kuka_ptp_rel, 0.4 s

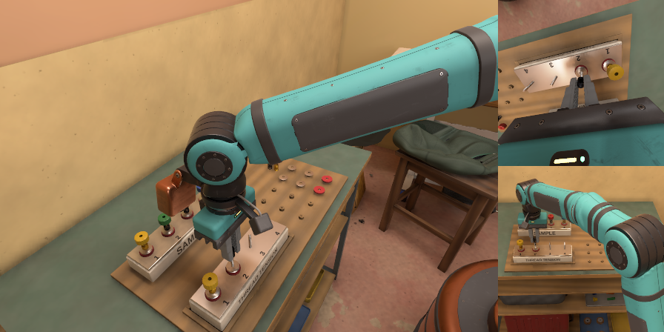R joints -16 19 90 0 71 32, 802 210 830, 0 0 -100, 28 96 0, 12. Camera 646 530 1279, 27 -76 -59, -95 -30 -4

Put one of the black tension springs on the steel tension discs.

PTP_REL {A1 -0.01, A2 0.28, A3 0.70, A4 0.00, A5 -0.98, A6 0.01}
GRIP(8.7)
